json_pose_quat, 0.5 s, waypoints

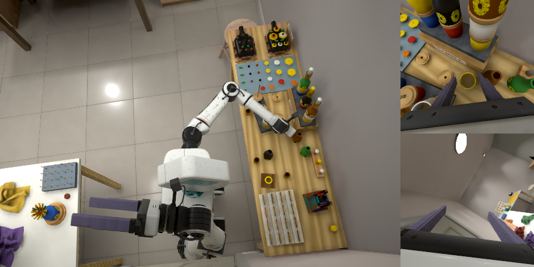R -105 -147 1023, -97 8 24, -20 36 -91, 128. L 562 397 62, 33 32 -89, 69 -72 0, 66. Base. Camera 224 -209 1694, -10 33 -94, 99 0 -10
{"right": {"position": [-0.105, -0.147, 1.023], "rotation": [0.664, -0.374, -0.489, 0.424], "gripper": 0.128}, "left": {"position": [0.562, 0.397, 0.062], "rotation": [0.088, -0.902, -0.364, -0.216], "gripper": 0.066}, "base": [0.000, 0.000, 0.000]}

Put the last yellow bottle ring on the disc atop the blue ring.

{"left": {"position": [0.561, 0.396, 0.030], "rotation": [0.087, -0.904, -0.359, -0.216]}}
